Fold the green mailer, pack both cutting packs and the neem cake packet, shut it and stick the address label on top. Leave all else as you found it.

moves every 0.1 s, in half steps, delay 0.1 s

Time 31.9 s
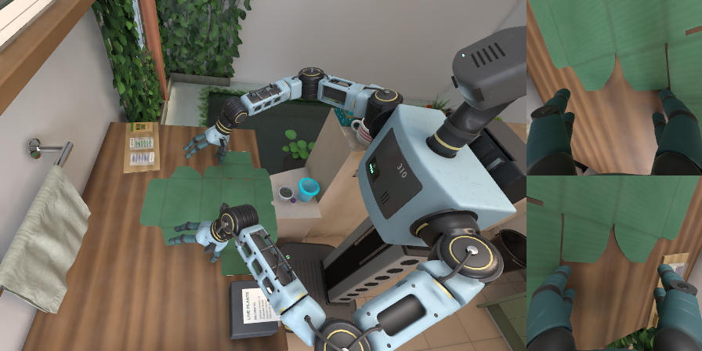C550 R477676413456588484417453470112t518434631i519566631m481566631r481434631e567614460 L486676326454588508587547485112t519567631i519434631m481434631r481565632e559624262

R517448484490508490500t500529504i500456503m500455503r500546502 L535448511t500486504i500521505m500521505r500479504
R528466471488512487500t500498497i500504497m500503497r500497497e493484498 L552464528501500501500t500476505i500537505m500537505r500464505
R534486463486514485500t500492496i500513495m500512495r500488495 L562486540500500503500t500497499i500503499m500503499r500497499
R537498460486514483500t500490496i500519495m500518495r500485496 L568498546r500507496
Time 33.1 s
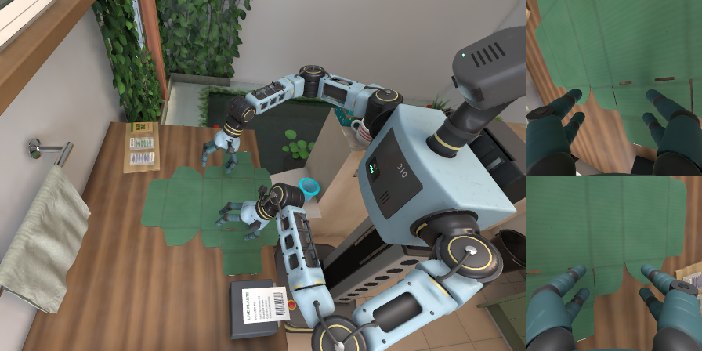C550 R491671399471592473405468494070t519456631i519542631m481544631r481456631e567612460 L512671342451587508586550486083t518549631i519451631m481450631r481549631e559627264

R535504461486514485500t500505500i500495500m500495500r500505500 L569506547501500501500t500495500i500505500m500504500r500495500
R536504463485514484500t500509500i500495500m500495500r500505500 L571506549t500490500i500510500m500510500r500490500e490516539
R538506462485514484500i500498501m500499501r500501501 L569506547500500503500i500512500m500511500r500489500
R538506462485512484500t500510500i500495500m500496500r500505500 L569504547t500482498i500526496m500526496r500473496
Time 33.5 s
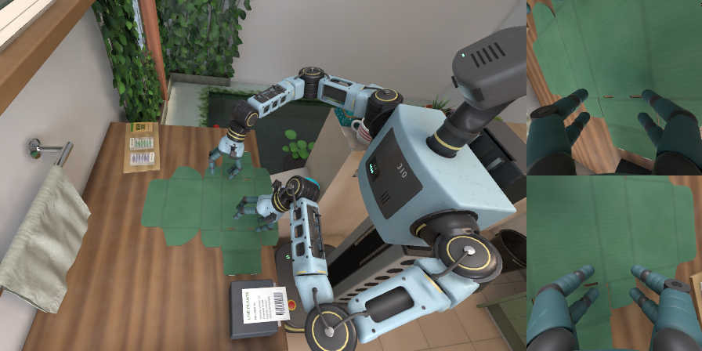C550 R496671393476592469403476504048t519466631i519531631m481531631r481469631e567613460 L523672350450586508585551487068t518543631i519458631m481457631r481542631e558631270

R535506461486512485500t500505500m500495500r500505500 L569504547500500503500t500495500i500505500m500505500r500495500
R535504461486512485500t500510500i500495500m500490500r500510500 L571506549t500495500i500504500m500505500r500495500
R538504462488514484500t500505500i500495500m500495500r500505500 L571506549t500498500i500502500m500502500r500498500
R538506462488514484500t500510500i500490500m500491500r500510500 L571506549501500501500t500490498i500515497m500514497r500486497
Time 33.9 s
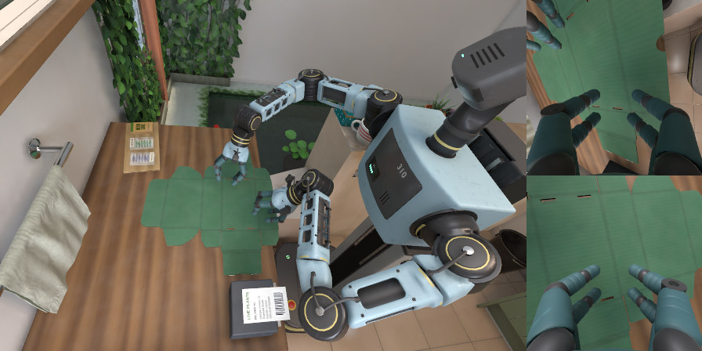C550 R501672386482591463402485512035t519475631i519526631m481526631r481474631e567615460 L534672358449586508584552486043t519531631i519472631m481471631r481528631e557634278

R538506462488514484500t500505500i500490500m500495500r500505500 L569506547t500495500i500503500m500504500r500497500
R535506461486514485500t500505500i500495500m500495500r500505500 L568506546501500501500t500496501i500501501m500502501r500499501
R531504468488512487500t500505500i500495500m500495500r500505500 L557504537t500499500i500502500m500502500r500498500
R523502475490508490500t500504500i500496500m500495500r500505500 L543502528t500490497i500517495m500516495r500483495
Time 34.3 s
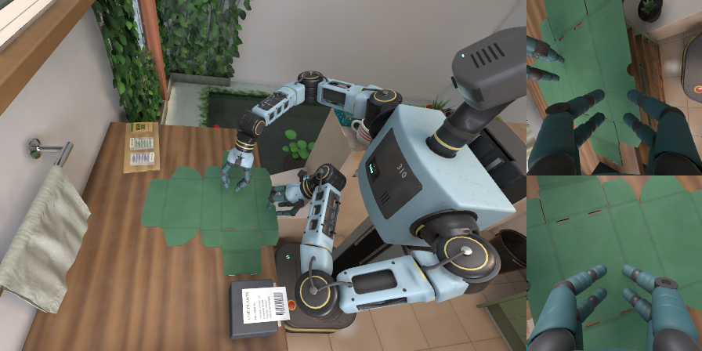C550 R507674381486590458402495521018t519483631i519517631m481519631r481482631e567617459 L544674365448585508584553487030t519525630i519478630m481478630r481522630e558638287

Rt500502499i500497499m500497499r500503499 L526502516t500497499i500505499m500505499r500495499
Rt500510496i500485494m500485494r500515494 L514500509t500501501i500495501m500496501r500504501
Rt500501500i500499500m500499500r500501500 Li500489503r500510503
Rt500506498i500491497m500491497r500509497
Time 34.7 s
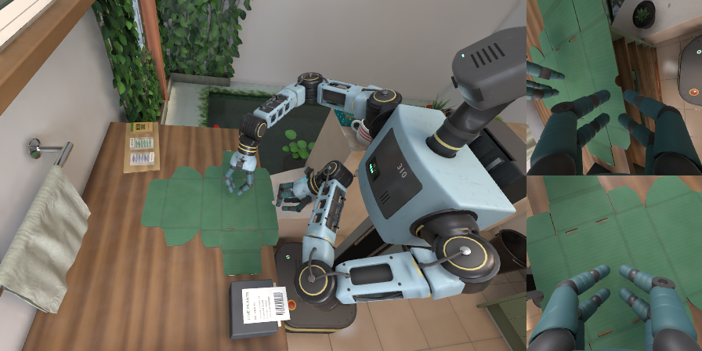C550 R510674378488588455403500524008t519488630i519512630m481513630r481488630e567618459 L550674369448585508584553487019t519520629i519485629m481484629r481515629e559640292

Rt500495502i500505503m500505503r500495503
hold
R501502499 L503502497500500503500
R500518503e499500499 L501518499501500507500e499496496
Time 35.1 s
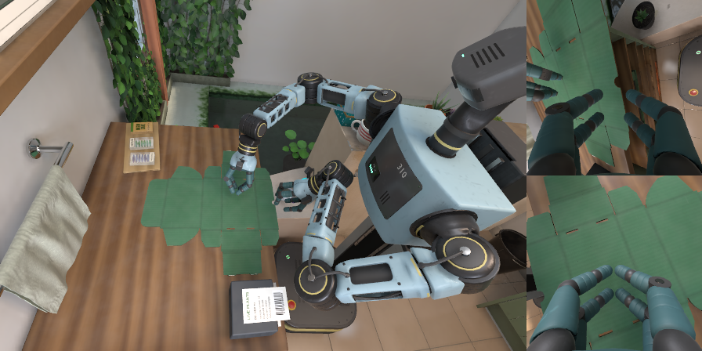C550 R510674377489588454403500524005t519489630i519510630m481510630r481490630e567618459 L550674369448585508584553487030t519523631i519477631m481477631r481522631e559640292

R500536506 L499538501501500513500
R500540506i500501500r500499500 L494552503502500517500
R501536504 L493558501504502519500
R501524501 L482548501504502516500
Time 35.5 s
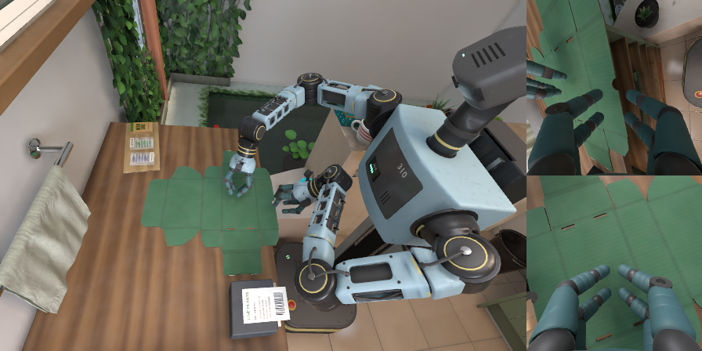C550 R510678378489588454403500524009t519487631i519512631m481513631r481488631e567619459 L549679370443582508581557487030t519523631i519477631m481477631r481522631e559640292

R501516499 L469532496504500513500
L456512494503500509500
L451494491
R501510499 L459470495501500504500e483478488
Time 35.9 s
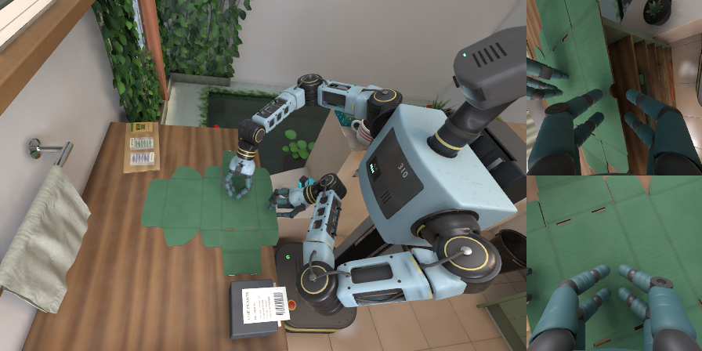C550 R509680379488588454403500524010t519487631i519513631m481513631r481487631e567619459 L545685370437577510576564488030t519523631i519477631m481477631r481522631e560641291

L470452495
L475442496499492496500
Rr500499501 L470444495499484487500i500501500r500497499
L469458496498474477500t500489497i500517495m500516495r500480494
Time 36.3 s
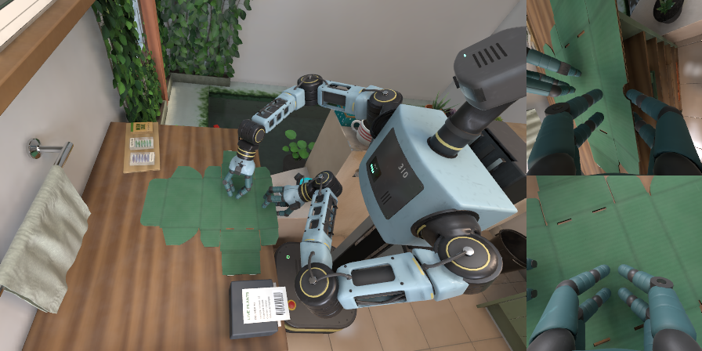C550 R509680378488588455403500524010t519487631i519513631m481513631r481488631e567619458 L540679369437577510576564489031t519524631i519477631m481477631r481528632e558638289

L470474498498466472500t500477491i500533485m500532485r500463484
L482490498499466473500t500467483i500543471m500543472r500451470
Rr500498501 L493500501501472477500i500533475m500533476r500459472
Rr500497502 L501504501500480486500t500481491i500525483m500521487r500466478
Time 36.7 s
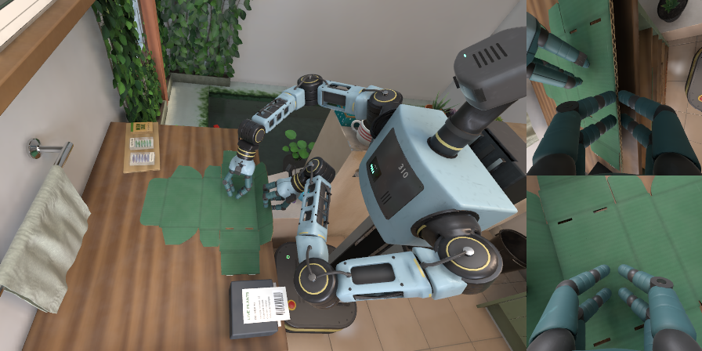C550 R509680378488588455403500524010t519487631i519513631m481513631r481488630e567619458 L535675368446584500584554501000t519510626i519497624m481499622r481512628e557637293

L504504502500486492500t500480491m500522486
L503502500500492494500t500479489i500526482m500524482r500466476
Lt500477488i500526481m500526480r500465475
Rm500499501r500496502 Li500526480m500526479r500465474
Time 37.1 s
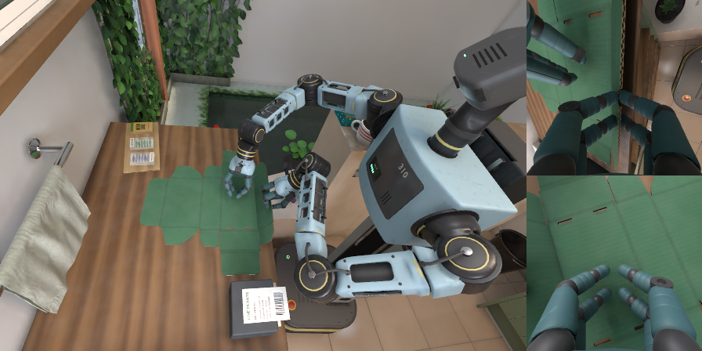C550 R509680379488588455403499524010t519487631i519513631m481514631r481488631e567619458 L536676368453588496588548508000t518511627i519499624m481498624r481510629e558639295

hold
Rr500495502
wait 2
R504486499 Lm500527478
R504464499i500501500r500494501
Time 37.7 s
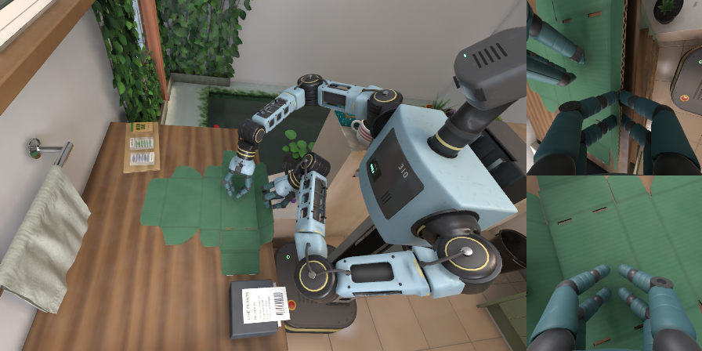C550 R509680379488588455403499524010t519487631i519513631m481513631r481488631e567619458 L536676368453588496588547508000t518511627i519499624m481499624r481510629e558639295

R503442500497504494500
R501432504493508487500t500498500i500502500m500502499r500495500
R502438517487518468500r500500499 Lt500479488i500523482m500523481r500467476
R499448534480528450500t500497500i500503500m500503499 Lt500484493i500517489m500517488r500474484
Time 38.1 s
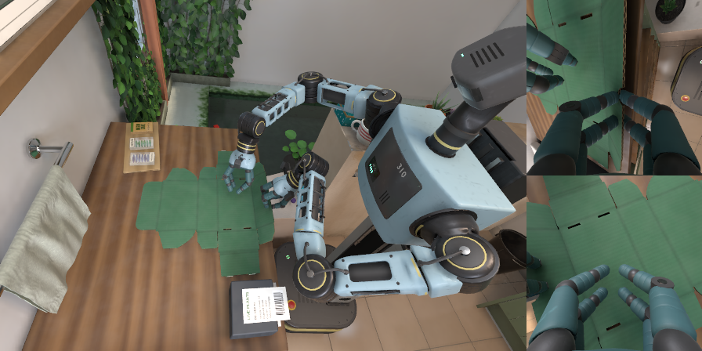C550 R509673379491588453404504527012t519486631i519514631m481513632r481482632e567617460 L536676368453588496588547509000t518511628i519499624m481500623r481511629e558639295

R495460556475536433500i500502500 Lt500486494i500515491m500516490r500476486
R494468572470542424500t500498500i500503500m500503500r500499500 Lr500476485
R495474582468544420500r500499500 Lt500485493
R496478586467546418500t500498500i500502500m500503500r500498500e503506500
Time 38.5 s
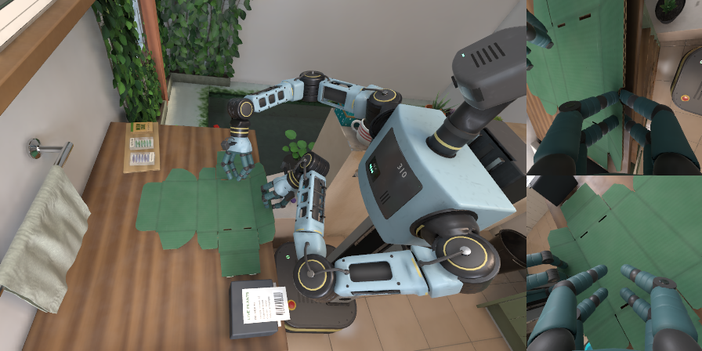C550 R509666388510580442418540541017t519483631i519517631m481516631r481483631e568616460 L536676368453588496588547509000t518511628i519499624m481499623r481511629e558639295

R497482588467546416500e499508496
R496484589467546416500t500497500i500502500m500502500r500498500
R496486589467546416500t500498500
R497486590467546418500t500497500i500503500m500502500r500498500
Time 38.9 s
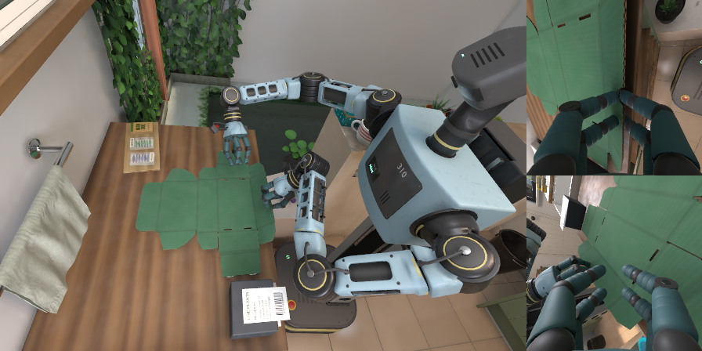C550 R509663402525559424458578546021t519481631i519519631m481519631r481481631e569618461 L536676368453588496588547509000t518511628i519498624m481499623r481511629e558639295

R500486591469546417500m500502500r500498500 Li500516490m500517489
R500486591469546417500t500498500i500503500m500503500r500497500 L503494497
R500484591468544420500r500498500 L509464495503500494500e492486500
R500482591471542426500 L517432492505500487500e480468497
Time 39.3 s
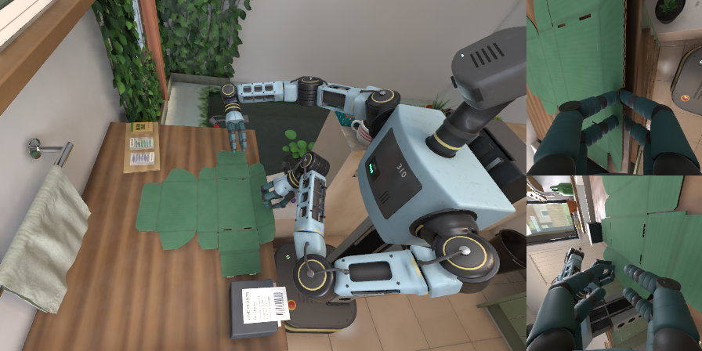C550 R508660416524532408508593535026t519479631i519521631m481521631r481479631e568621459 L536675368453588496588547509000t518511628i519498624m481499623r481511629e558639295

R502480584475536436500e489524474 L531408490508502482500e469450493
R503480574479530446500 L547402486509502480500t500484492i500518488m500519486r500474483e463438490
R506486550487518463500 L559402483509504480500t500481490i500522485m500522483r500470480e463434490
R506492524492510480500 L567406481508504482500t500478488i500525481m500525479r500466476e466430491
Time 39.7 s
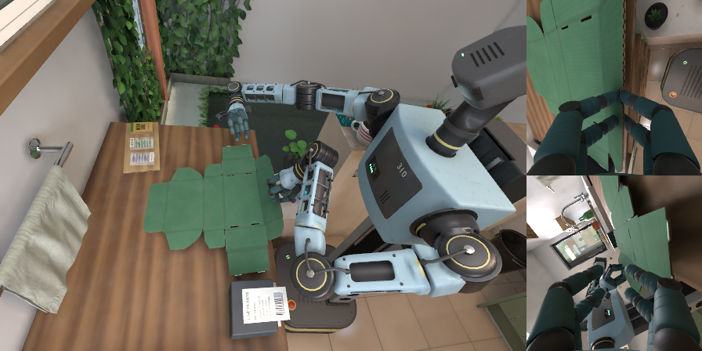C550 R507657430513512401545588516028t519478631i519522631m481522631r481478631e567624456 L541662367461592500592539510000t518511628i519499624m481500623r481511629e554633294

L573408478506504480500t500477486i500526479m500526477r500465473e469426493
L574408477506504480500e471422489
L573408475506504480500e474420486
L566406474508504479500e478416482
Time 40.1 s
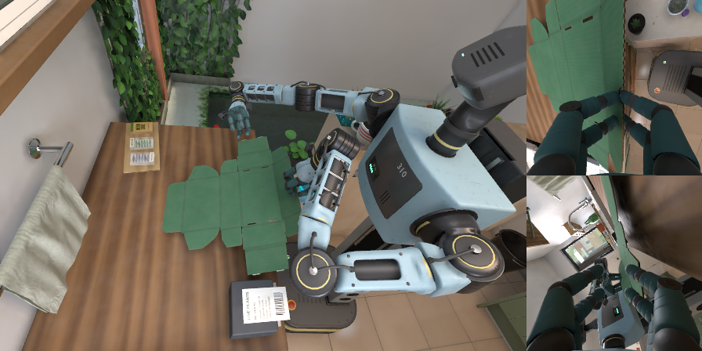C550 R508657432511508401551585513028t519478631i519522631m481522631r481478631e567625455 L551648364470595505595530509000t518511628i519499624m481500623r481511629e549622292

L552402470508506476500e482410473
L533400468508506476500e487410460
L514412471508504479500e494416456
L501432477506502483500e500428459
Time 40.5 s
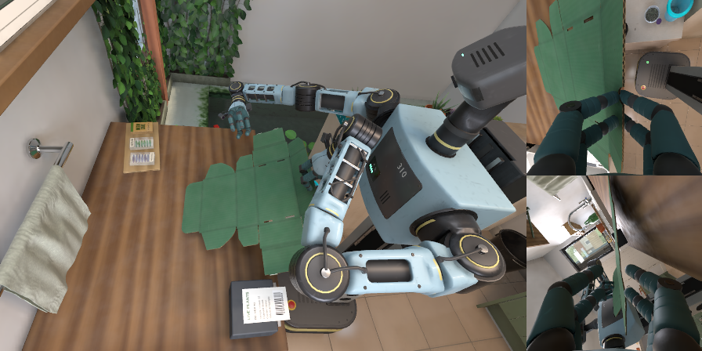C550 R508657432511509401551585513028t519478631i519522631m481522631r481478631e567625455 L559633360481598509598518507000t518511628i519499624m481500623r481511629e546608288

L498458486e501452469
L497478491
hold
hold
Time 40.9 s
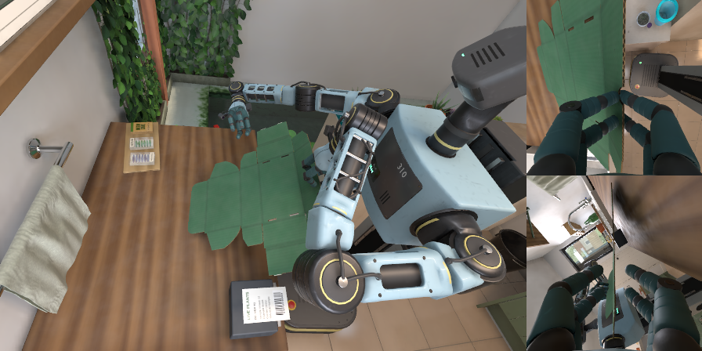C550 R508657432511509401551585513028t519478631i519522631m481522631r481478631e567625455 L559626358487598511599512506000t518511628i519499624m481500623r481511629e546599283

hold
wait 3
R504496496
hold
hold
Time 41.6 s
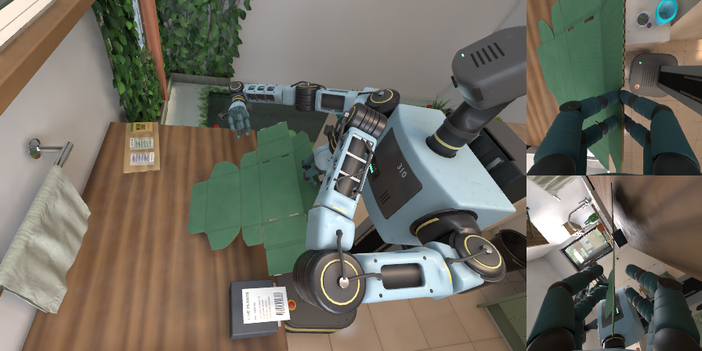C550 R508656432511509401551585513028t519478631i519522631m481522631r481478631e567625455 L558626358487599511599512507000t518511628i519499624m481500623r481511629e546599283

Lt500478487m500526476r500465474
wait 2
R502502468500498500500
R500508439497498500500
R498512414497496500500
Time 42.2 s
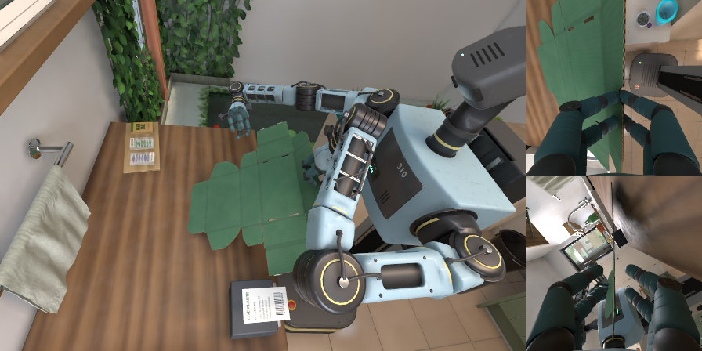C550 R507657430511509401551585513028t519478631i519522631m481522631r481478631e567625455 L558626358487599511599512507000t518511628i519499624m481500623r481511629e546599283

R497514407496496501500e513532490
R497514404496496501500
R497514404
R501512402497498500500
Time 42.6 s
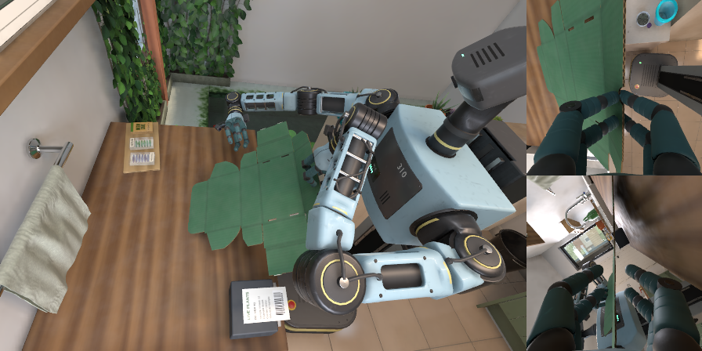C550 R506659416514506401550586512028t519478631i519522631m481522631r481478631e570630455 L558626358487599511599512507000t518511628i519499624m481500623r481511629e546599283

R506510401t500501500i500498500m500498500r500502500
R511506401i500499500m500499500r500501500
R514504404t500504500i500496500m500496500r500504500e519534488
R515502408t500508498i500487496m500488496r500513496
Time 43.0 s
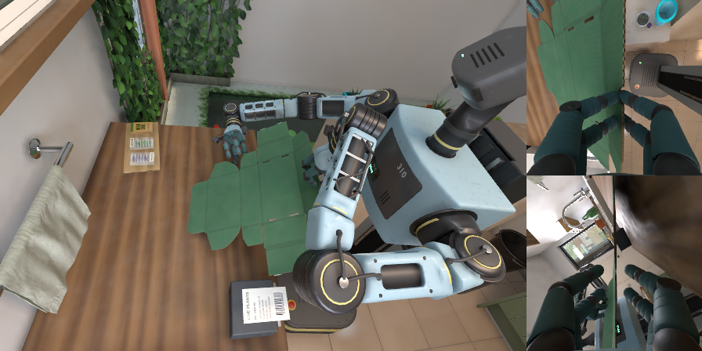C550 R507661400515505401550586512026t519479631i519521631m481521631r481479631e571634454 L558626358487599511599512507000t518511628i519499624m481500623r481511629e546599283

R515502417t500503500i500496500m500496500r500504500
R512502434t500508497i500486495m500487495r500514495
R510500452t500498501i500502501m500502501r500498501
Rt500499501i500503501r500496501
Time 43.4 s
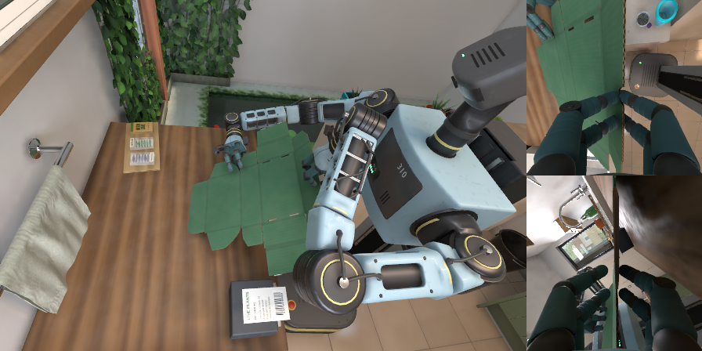C550 R509662388515505401550586512009t519486629i519511629m481512629r481489629e574638452 L558626358487599511599512507000t518511628i519499624m481500623r481511629e546599283

Rm500506503
R503500494
Rt500504500i500497501m500497501r500503501
Rt500505500 Li500526478m500527475
